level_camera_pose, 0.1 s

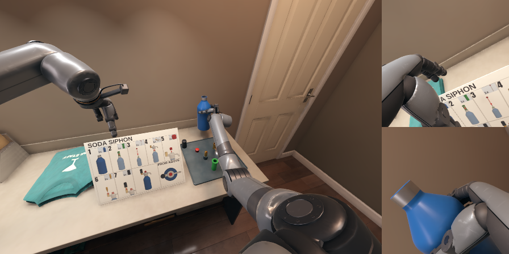R 96 419 802, -78 23 58, 60 1 80, 95, tips 16 -10 123, 29 102 124, 6 101 125, -17 100 121. L -287 267 388, 0 100 0, 48 0 -88, 96, tips 17 13 122, 29 -106 123, 6 -107 125, -13 -40 67. Base. Head -29 35. Camera 649, 0 58 81, 100 0 0
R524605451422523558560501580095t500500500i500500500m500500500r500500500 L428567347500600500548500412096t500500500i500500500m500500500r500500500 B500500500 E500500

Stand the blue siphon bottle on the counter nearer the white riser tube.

R534605456431523569571500571078t505541503i498476503m500487500r500492501
